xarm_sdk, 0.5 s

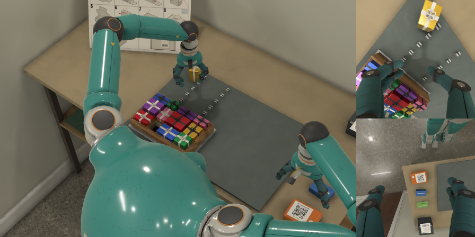R 301 -251 279, 0 0 -100, 0 100 0, 126, tips 0 -75 146, 12 74 147, -12 74 147. L 504 375 110, -2 0 -100, 75 -67 -1, 49, tips 0 34 145, 12 -33 146, -12 -33 146. Base. Camera -485 -653 1620, 42 48 -77, 70 -72 -6
right.set_servo_cartesian([300.6, -251.1, 278.9, 179.8, -0.3, 179.9])
right.set_gripper_position(850)
right.move_thumb(0.0, -74.9, 145.6)
right.move_index(11.5, 73.7, 146.7)
right.move_middle(-11.5, 73.7, 146.7)
left.set_servo_cartesian([504.0, 375.0, 110.3, -179.4, 0.8, 48.2])
left.set_gripper_position(331)
left.move_thumb(0.0, 33.5, 145.1)
left.move_index(11.5, -32.5, 146.2)
left.move_middle(-11.5, -32.7, 146.4)
base.move(0.0, 0.0, 0.0)

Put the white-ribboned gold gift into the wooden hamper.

right.set_servo_cartesian([300.8, -251.2, 279.4, 179.8, -0.2, 179.9])
right.move_index(11.5, 73.6, 146.8)
right.move_middle(-11.5, 73.6, 146.8)
left.set_servo_cartesian([584.8, 434.6, 104.0, -179.7, -0.4, 32.8])
left.set_gripper_position(332)
left.move_thumb(0.0, 33.1, 145.1)
left.move_index(11.5, -32.3, 146.2)
left.move_middle(-11.5, -32.2, 146.4)
base.move(-0.1, -0.1, 0.0)
